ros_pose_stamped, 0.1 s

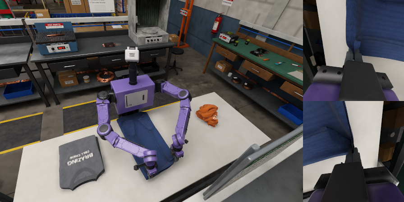R 663 -106 904, 16 0 -99, 99 0 16, 4. L 634 110 906, 17 0 -99, -99 0 -17, 8. Base. Camera 970 -322 1909, -65 36 -67, 43 90 7
right_pose: {position: {x: 0.6627, y: -0.1064, z: 0.9042}, orientation: {x: 0.706, y: 0.703, z: 0.058, w: 0.058}}
right_gripper: {position: 0.0044}
left_pose: {position: {x: 0.6339, y: 0.1100, z: 0.9055}, orientation: {x: -0.703, y: 0.706, z: -0.061, w: 0.060}}
left_gripper: {position: 0.0076}
base: {forward: 0.0000, left: 0.0000, turn_left: 0.000}

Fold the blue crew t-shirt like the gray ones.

right_pose: {position: {x: 0.6609, y: -0.1065, z: 0.9058}, orientation: {x: 0.706, y: 0.703, z: 0.060, w: 0.060}}
right_gripper: {position: 0.0000}
left_pose: {position: {x: 0.6321, y: 0.1099, z: 0.9071}, orientation: {x: -0.703, y: 0.706, z: -0.062, w: 0.061}}
left_gripper: {position: 0.0073}
base: {forward: 0.0217, left: 0.0000, turn_left: 0.000}
